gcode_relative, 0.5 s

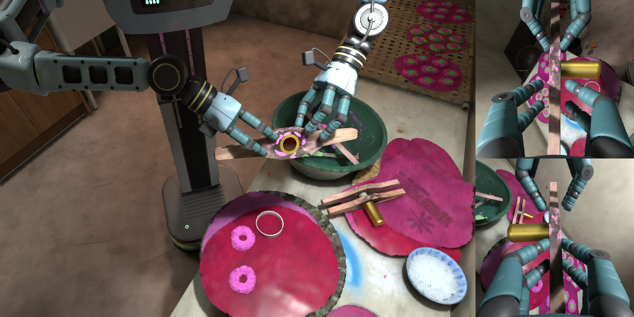R 506 101 471, 42 70 -57, 83 -4 56, 10, tips 18 -12 130, 19 14 130, -19 15 130, -19 -12 130. L 505 204 478, 43 -60 -67, -83 2 -55, 31, tips 19 23 131, 19 -24 131, -19 -24 131, -19 24 131. Camera 879 -62 917, -60 18 -78, 29 96 -1

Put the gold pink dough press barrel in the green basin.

T1 G91 G1 X0.0 Y0.0 Z0.0 A0.0 B0.0 C0.0 S0.0
T2 G91 G1 X2.7 Y-3.9 Z-4.4 A0.0 B0.0 C0.0 S12.5
T2 M100 (thumb) 0.0 -7.8 0.0
T2 M100 (index) 0.0 7.2 0.0
T2 M100 (middle) 0.0 5.6 -0.1
T2 M100 (ring) 0.0 -6.1 0.0
